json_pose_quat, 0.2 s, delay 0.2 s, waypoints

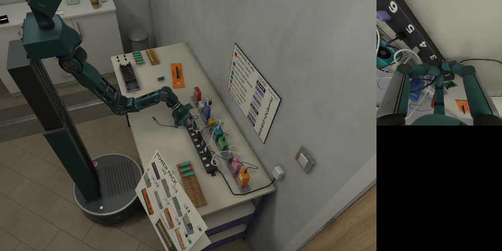R 561 -182 93, 26 7 -96, -46 89 -6, 4, tips 0 -8 136, 13 7 152, -7 4 136. Base. Camera 221 -1145 1298, 22 60 -77, 94 -34 1
{"arm": {"position": [0.561, -0.182, 0.093], "rotation": [0.138, -0.238, 0.961, 0.004], "gripper": 0.004, "thumb": [0.000, -0.008, 0.136], "index": [0.013, 0.007, 0.152], "middle": [-0.007, 0.004, 0.136]}, "base": [0.000, 0.000, 0.000]}

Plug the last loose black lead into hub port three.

{"arm": {"position": [0.564, -0.184, 0.090], "rotation": [0.126, -0.258, 0.958, -0.019], "gripper": 0.002, "thumb": [0.000, 0.003, 0.127], "index": [0.013, 0.008, 0.152], "middle": [0.008, -0.004, 0.123]}, "base": [0.000, 0.000, 0.001]}
